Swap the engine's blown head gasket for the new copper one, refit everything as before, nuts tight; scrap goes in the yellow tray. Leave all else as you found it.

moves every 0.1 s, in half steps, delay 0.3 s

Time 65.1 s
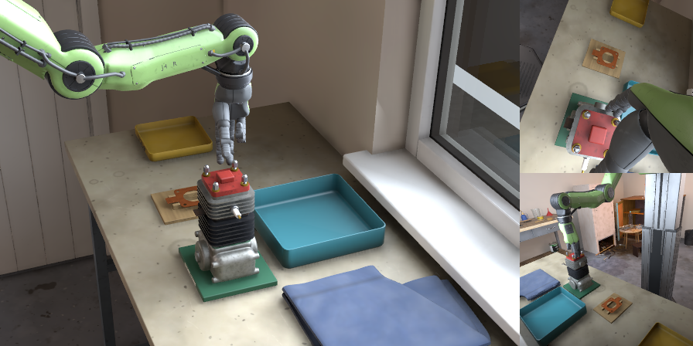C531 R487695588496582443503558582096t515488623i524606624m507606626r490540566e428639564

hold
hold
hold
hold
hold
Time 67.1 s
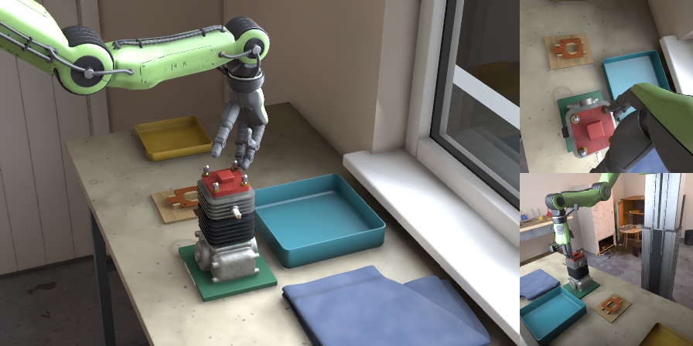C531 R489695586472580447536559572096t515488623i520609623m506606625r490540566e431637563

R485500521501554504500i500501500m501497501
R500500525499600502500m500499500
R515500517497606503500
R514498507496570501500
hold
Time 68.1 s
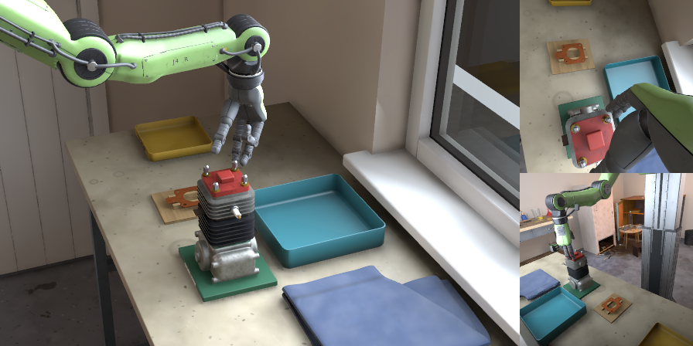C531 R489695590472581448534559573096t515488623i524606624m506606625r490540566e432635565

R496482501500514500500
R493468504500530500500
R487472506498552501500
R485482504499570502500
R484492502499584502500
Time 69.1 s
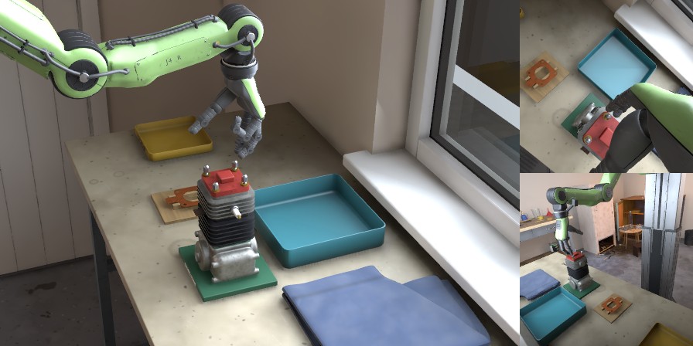C531 R484689592447580472569560540096t515488623i524606624m506606625r490540566e429640562

R501502496498594501500
R502500493498592501500
R501500487498592501500
R502500485498592501500
R501500481498594501500
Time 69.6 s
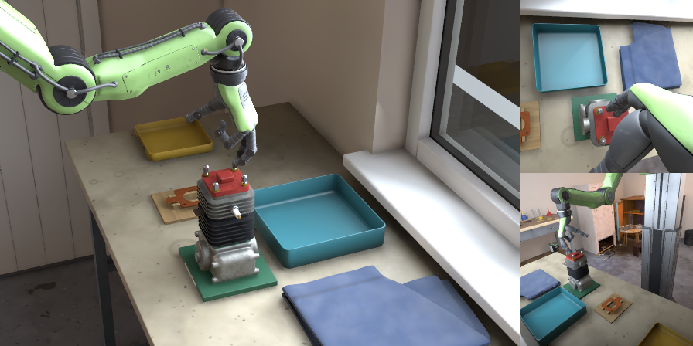C531 R483690594443580521575560474096t515488623i524606624m506606625r490540566e424645559

R503498479499594498500
R501498473499592498500
R499498471499592498500
R498504469499586498500
R497512472498574501500
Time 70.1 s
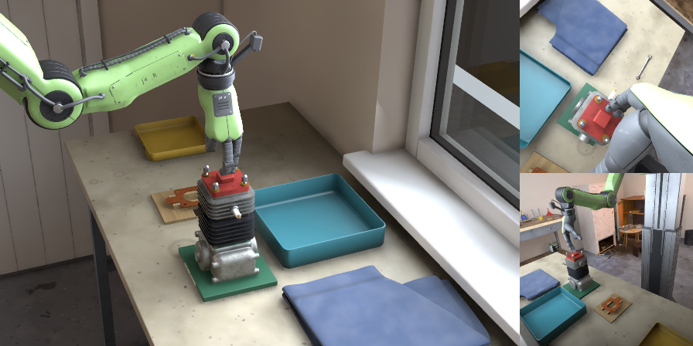C531 R485689591483580557523559423096t515488623i524606624m506606625r490540566e419650555

R497524480500548500500
R498532492500520500500
R499524498500506500500
hold
R500502500
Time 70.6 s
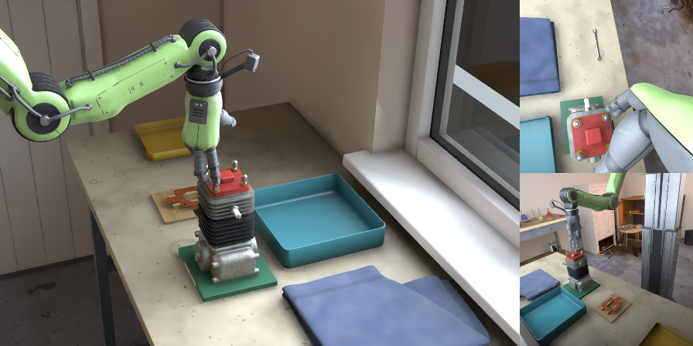C531 R486692584524581554470559425096t515488623i524606624m506606625r490540566e415653552

hold
R499500502500506500500
R495498512504542501500
R492498525507574502500
R502500524505558503500
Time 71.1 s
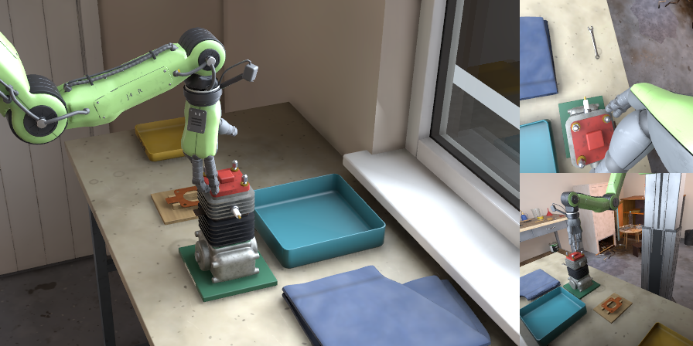C531 R486695584526581553468559426096t515488623i524606624m506606625r490540566e414654551

R513500517502516501500
R509502504498460499500
R499502496498416499500
R498500494496396499500
R503500497497390497500
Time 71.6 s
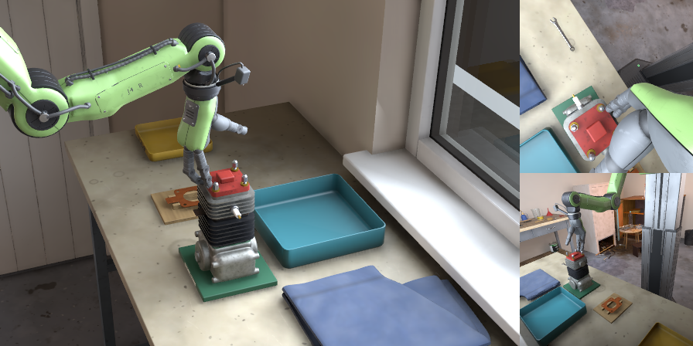C531 R487695588542579543443561445096t515488623i524606624m506606625r490540566e414653555

R511500501499388496500i507498501
R516500504499400496500i509494503
R521500492499474496500i504494503m503499501
R528496480498554492500i500499500m507497501
R507498480501598496500i498501500
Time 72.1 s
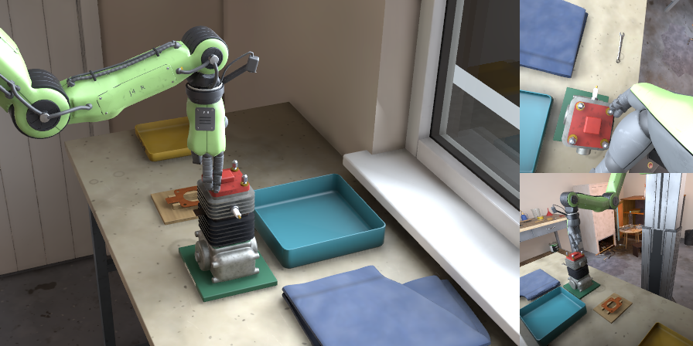C531 R483695588495581558506559419096t515488623i522610623m503607625r490540566e416652553

R484498486503610497500m501499500
R476498504506610500500
R485500521509600502500m499500500
R502502524505562503500
R515504517501516502500
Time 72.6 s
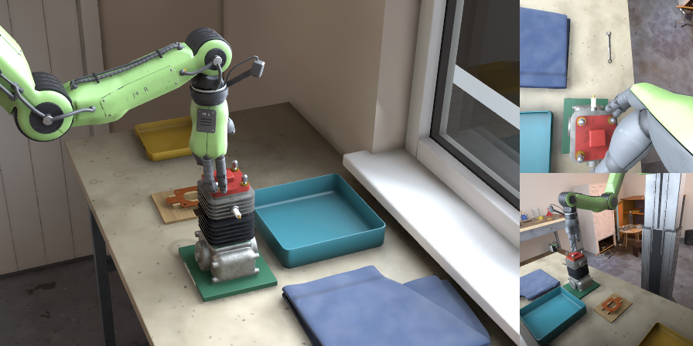C531 R487695585520581555475559423096t515488623i524606624m507606625r490540566e415653552

R512502505498460501500
R499500496498416499500
R497500495497394497500
R503500497497390497500i506499501
R511500501499388496500
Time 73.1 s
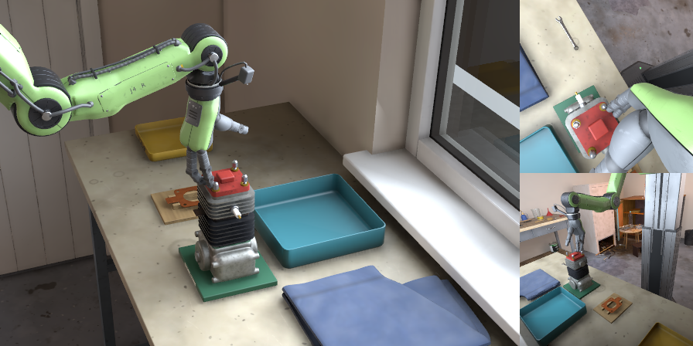C531 R487695589537580547449560439096t515488623i521607624m506606625r490540566e415652555

R514500507499402498500i508493503
R519498493499474496500i503496502m503498501
R524498481498554494500i500501500m506496501
R504500478501598496500i498502499
R484498486503610497500
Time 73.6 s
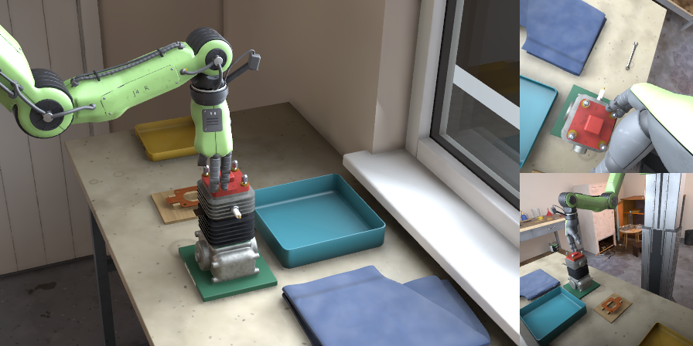C531 R483695588485581557518558421096t515488623i525605625m501610624r490540566e418651553

R478498504506608500500
R485498523509598502500m499501500
R502500524505562503500i500504499
R515500517502518501500i500504499
R512500505498460499500
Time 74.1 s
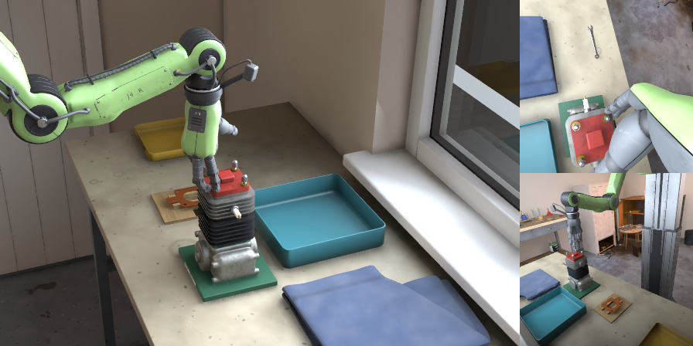C531 R486695585530580551460560430096t515488623i524602626m507606625r490540566e414654552

R499500496498416499500
R497500495497396497500
R503500497497390497500i503500500
R511500501498388499500i506499501
R519500503499402496500i509498501
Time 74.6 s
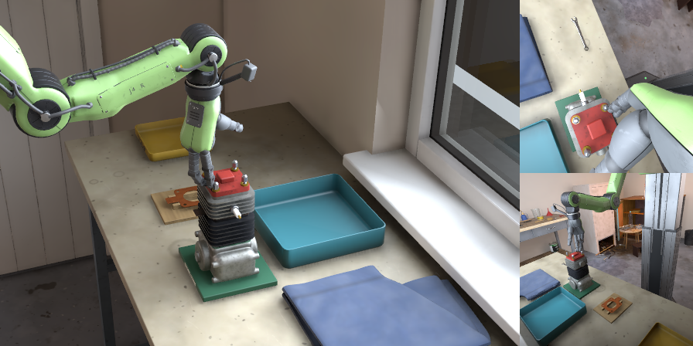C531 R486695589528580553461560430096t515488623i519606624m506606625r490540566e415653555

R531500492498474494500i510494503
R528502480498552494500i504497501m503497501
R503500481501596496500i501500500m502498501
R480498487503608497500i499501500m501499500
R476498504506608500500m501500500
